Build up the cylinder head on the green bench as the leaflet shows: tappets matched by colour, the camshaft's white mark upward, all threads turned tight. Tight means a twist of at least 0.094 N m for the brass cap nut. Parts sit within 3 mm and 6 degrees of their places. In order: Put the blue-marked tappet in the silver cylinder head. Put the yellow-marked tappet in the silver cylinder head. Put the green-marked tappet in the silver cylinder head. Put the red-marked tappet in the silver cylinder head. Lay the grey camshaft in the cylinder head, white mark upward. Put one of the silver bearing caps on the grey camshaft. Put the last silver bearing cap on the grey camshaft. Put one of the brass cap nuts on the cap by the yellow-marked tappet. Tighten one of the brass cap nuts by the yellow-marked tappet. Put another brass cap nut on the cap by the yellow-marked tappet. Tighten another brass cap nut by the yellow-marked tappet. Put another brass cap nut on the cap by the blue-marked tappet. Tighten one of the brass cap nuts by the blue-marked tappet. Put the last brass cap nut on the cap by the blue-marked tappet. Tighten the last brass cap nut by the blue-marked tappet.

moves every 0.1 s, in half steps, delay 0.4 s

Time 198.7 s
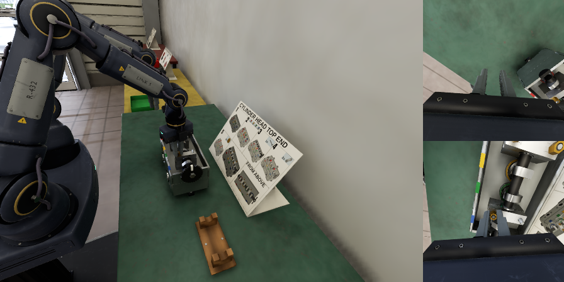C536 R474619392500600500589500546012e417515363 L436609467501600500584500446023e365517455

R498496499502582501500
R498496499501540498500
hold
hold
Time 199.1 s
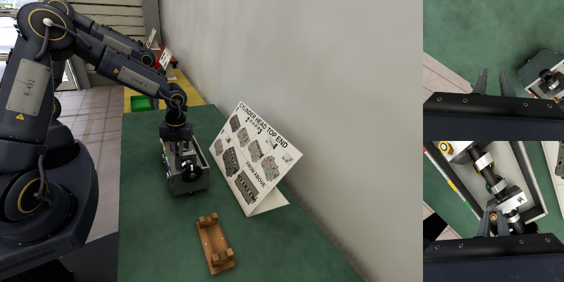C536 R474619392500600499595500468012e411520370 L436609467501600500584500446023e365517455

R498496499502500501511
hold
hold
R498496499500500500500
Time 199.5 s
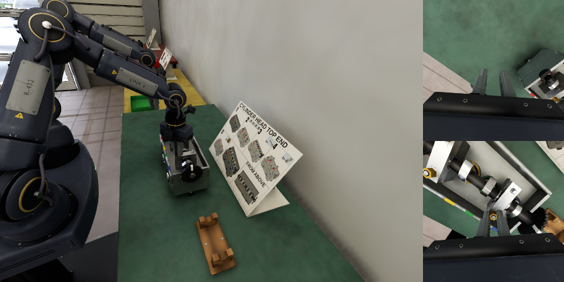C536 R474619392501600499588499452012e409521371 L436609467501600500584500446023e365517456

hold
hold
R499496496500500500504
R499474496500498500500
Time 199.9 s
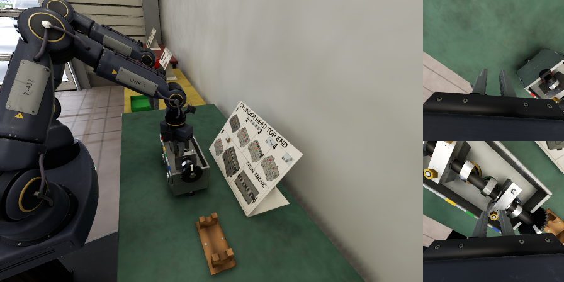C536 R474619393500600500588500452023e409521371 L435609467501600500584499446023e365517456

R499450491500494500500e488484485
R500428475500484500500
R501420454500476500500
R502448425500474500500
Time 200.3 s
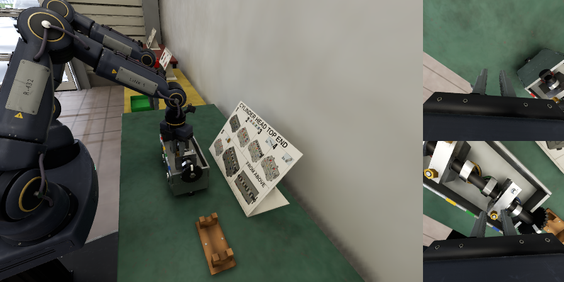C536 R474617392500600500588500453027e409520370 L436609467501600500584499446023e365517456

R501486401500474500500
R504516394500478500500
R504528392500480500500
R502534393498482499500
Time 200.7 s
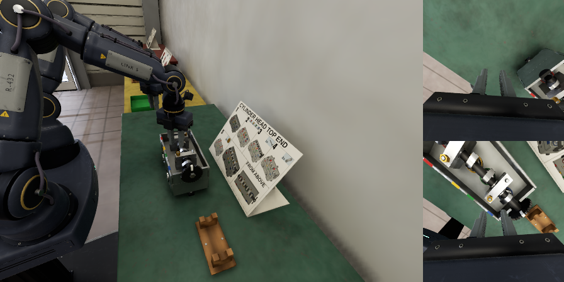C536 R474603383501600500594499467027e406511360 L435609467501600500584499446023e365517456

R502536393498482499500
R501534395500482500500
R502534398500482500500
R504534394498482499500
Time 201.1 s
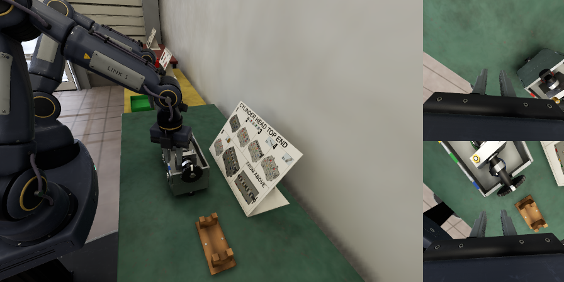C536 R475608360501600500598499482027e411505348 L436609467501600500584499446023e365517456

R504534394498482499500
R501534395500482500500
R502534398500482500500
R503534396498482499500
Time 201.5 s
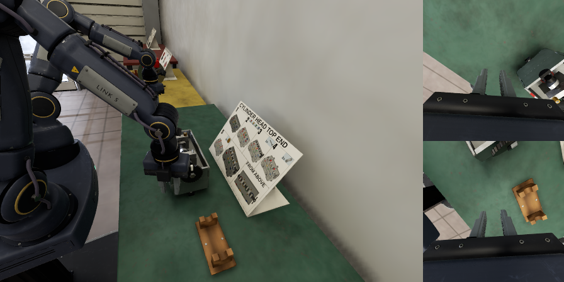C536 R476616337500600500600500496027e420502337 L436609467501600500584499446023e365517456

R503534396498480499500
R500532399500480500500
R500532397500482500500
R501534395498482499500
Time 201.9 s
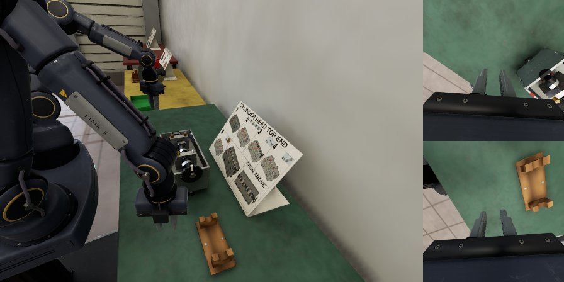C536 R477624314500600500599500511027e430503324 L436609467501600500584499446023e365517456

R502534398498482499500
R503534396500482500500
R503534396500482500500
R501536395498482499500
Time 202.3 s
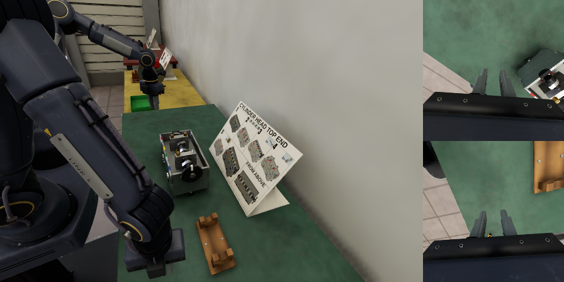C536 R477632292500600500597500525027e440507310 L436609467501600500584499446023e365517456

R500536405498482499500
R499538432500484500500
R499538466500490500500
R498524487499494497500
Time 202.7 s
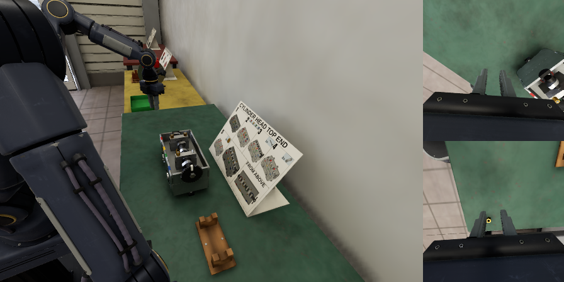C536 R478640269500600500592500538027e449514297 L436609467501600500584500446023e365517456

hold
R497498501500500500500
R497498501
hold
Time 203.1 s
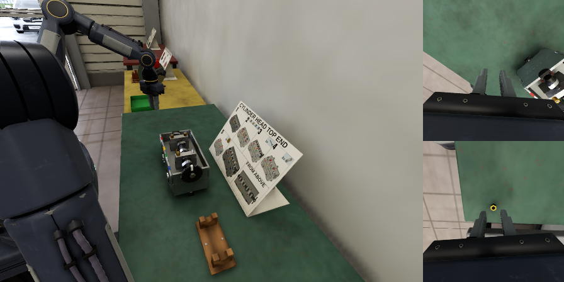C536 R479647259500600500589500546027e454521289 L436609467501600500584500446023e365517456

hold
hold
hold
R497498501
hold
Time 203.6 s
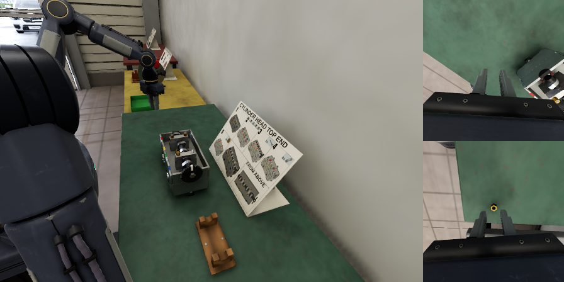C536 R478647260500600500589500546027e454521289 L436609467501600500584500446023e365517456

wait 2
R500512500500504500500
R499528502500506500500
R497536501500504500500
R498534499
R498528499
R498520499
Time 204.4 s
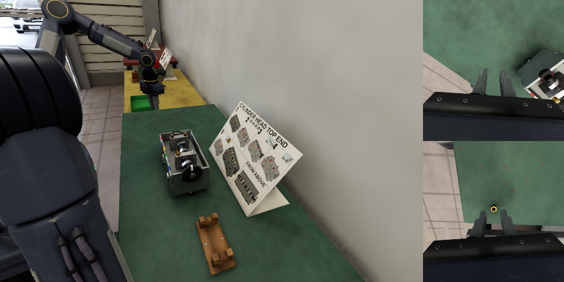C536 R479650260500600500590500544027e456523289 L436609467501600500584500446023e365517456

R498510499
hold
hold
R500498500500502500473
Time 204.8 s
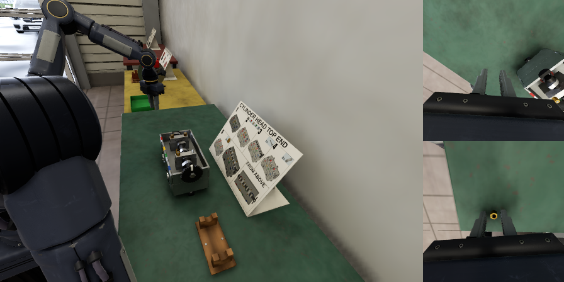C536 R479657260500600500590500544027e459527286 L436609467501600500584500446023e365517456

hold
hold
hold
hold
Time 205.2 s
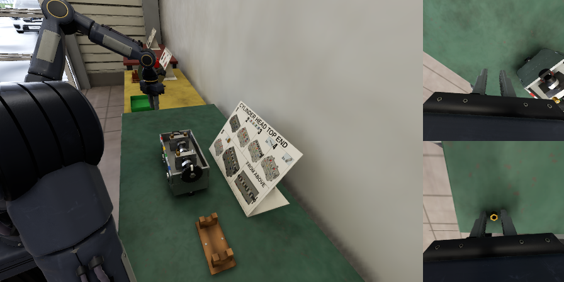C536 R479657260500600500590500543027e459528286 L436609467501600500584500446023e365517456

hold
R497496501500498500500
R497476503500494500500
R499454510501486498500
R501444534501476498500
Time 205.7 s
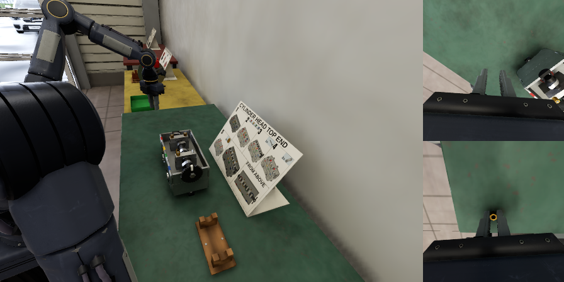C536 R479657260500600500590500543012e460528286 L436609467501600500584500446023e365517456

R501446561500468500500
R503452581499464502500
R505458592500464500500
R505464594500464500500
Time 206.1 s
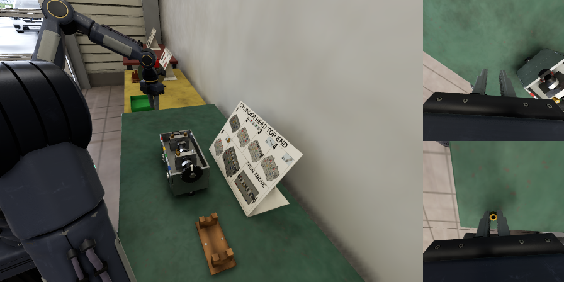C536 R479650263501600500585499553012e455521290 L436609467500600500584500446023e365517456

R505464594500462500500
R505464592500464500500
R505464594500464500500e470478545
R505462594500464500500
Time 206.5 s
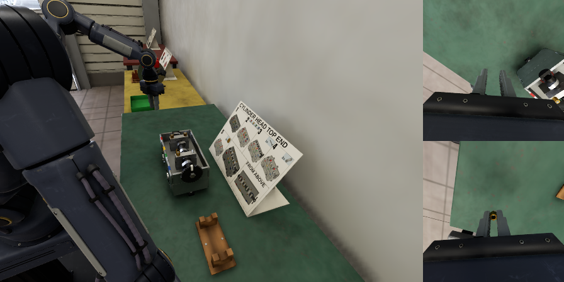C536 R480640283500600500567500574012e447512300 L436609467500600500584500446023e365517456

R504462596500464500500
R504462596500464500500
R505464592502464501500
R506464595502464501500
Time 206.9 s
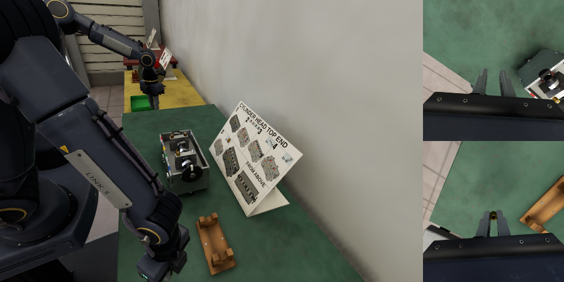C536 R481632303501600500544500590012e440507309 L436609467500600500584500446023e365517456

R506462595500464500500
R503464592500464500500
R505462594502462501500
R505462592502464501500
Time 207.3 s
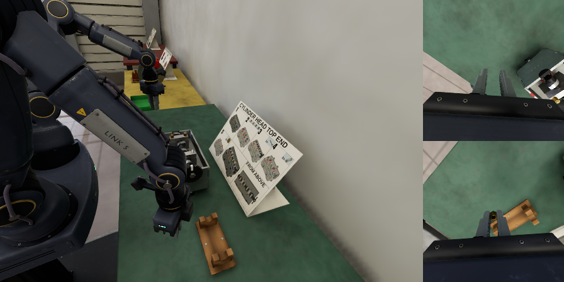C536 R483624325501600500518500598012e435504315 L436609467501600500584500446023e365517456

R505464592500464500500
R505464594500464500500
R505464592500464500500
R505462592502464501500
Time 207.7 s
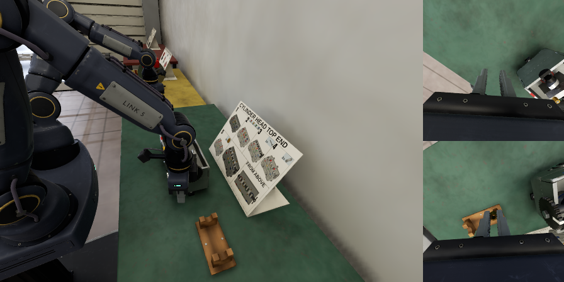C536 R484616345500600500490500599012e432504320 L436609467501600500584500446023e365517456

R505462594502462501500
R505464594500464500500
R506466590501464498500
R505474586503464499500
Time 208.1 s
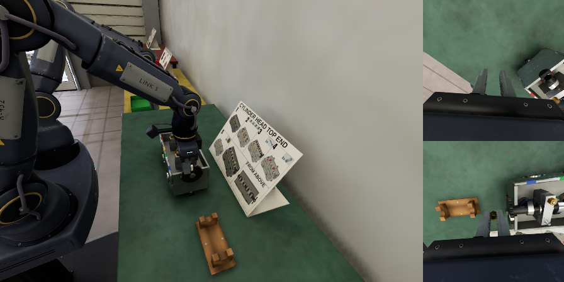C536 R486608366500600500463500593012e433505328 L436609467501600500584500446023e365517456

R503488573502464501500
R502512558500464500500
R503532541500466500500
R501542522500472500500
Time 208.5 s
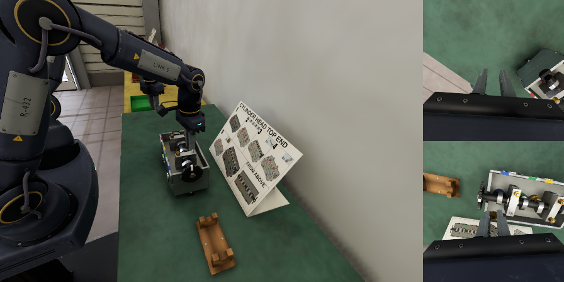C536 R487601387500600500438500579012e436509337 L436609467501600500584500446023e365517456

R501542509501472498500
R499526502503448499500e513510504
R499508497502420501500
R497500497500408500500
